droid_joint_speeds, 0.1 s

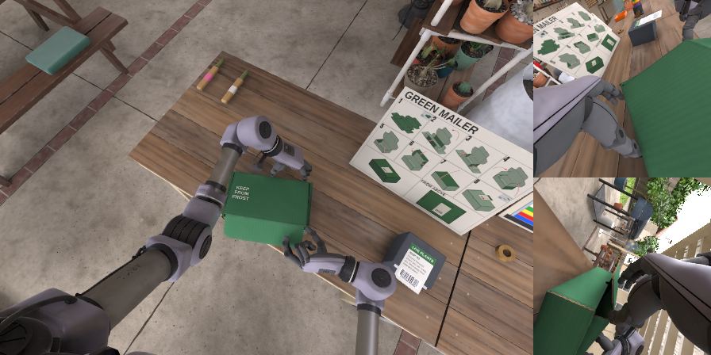R joints -17 5 93 -93 81 -3, 332 -38 107, 68 69 -24, -71 71 3, 52, tips 14 13 124, 23 80 125, 5 80 125, -11 40 66, -27 38 59. L joints 27 -3 63 -145 87 107, 515 39 70, -14 -2 -99, -24 97 1, 89, tips 16 6 124, 25 -98 125, 5 -99 126, -11 -40 66, -27 -38 59. Torso joints 684. Base. Camera 213 17 811, 35 11 -93, 31 -95 0

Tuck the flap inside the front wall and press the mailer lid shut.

[0.01, 0.06, 0.01, -0.02, 0.06, 0.85, 0.46, 0.000, 0.000, 0.000, 0.000, 0.000, 0.000, 0.000, 0.000, 0.000, 0.000, 0.000, 0.000, 0.000, 0.000, 0.000, 0.00, 0.00, 0.00, 0.00, 0.00, 0.00, 0.08, 0.000, 0.000, 0.000, 0.000, 0.000, 0.000, 0.000, 0.000, 0.000, 0.000, 0.000, 0.000, 0.000, 0.000, 0.000, 0.000, 0.000, 0.000, 0.00]
